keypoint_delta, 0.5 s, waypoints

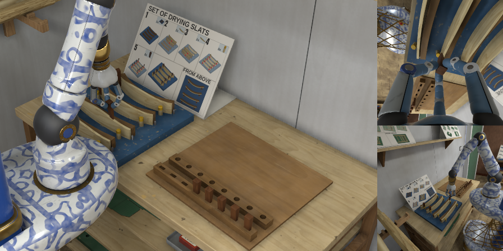R -238 1074 1538, 8 99 8, 76 -12 63, 15, tips 0 -13 144, 16 6 145, -16 6 145. Base. Camera 1240, 1 60 80, 100 -2 0

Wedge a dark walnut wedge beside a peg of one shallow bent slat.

R371509623515498516494500496t500501500i490498496m510498496 B500500500
